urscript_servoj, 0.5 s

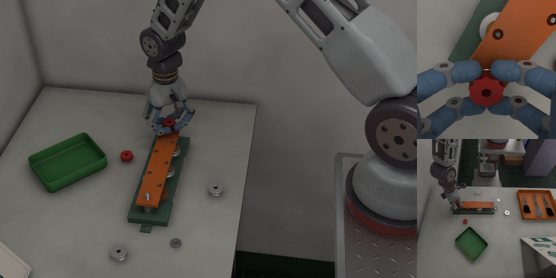R joints 31 50 102 1 29 -67, 714 -287 67, 0 1 -100, 82 58 1, 7, tips 19 -12 130, 18 12 131, -18 7 129, -18 -8 130. Torso joints 506. Base. Camera 442 735 972, 13 -73 -67, -99 -16 -2
servoj([0.5375, 0.8680, 1.7745, 0.0181, 0.4998, -1.1670])
rq_move(240)
set_thumb([0.019, -0.012, 0.130])
set_index([0.018, 0.012, 0.131])
set_middle([-0.018, 0.007, 0.129])
set_ring([-0.018, -0.008, 0.130])
set_torso([0.506])
set_base([0.000, 0.000, 0.0000])

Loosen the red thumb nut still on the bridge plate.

servoj([0.5344, 0.8655, 1.7755, 0.0100, 0.5066, -2.3677])
rq_move(255)
set_thumb([0.019, -0.006, 0.127])
set_index([0.018, 0.001, 0.125])
set_middle([-0.018, 0.000, 0.125])
set_ring([-0.018, 0.000, 0.125])
set_base([0.000, 0.000, -0.0002])
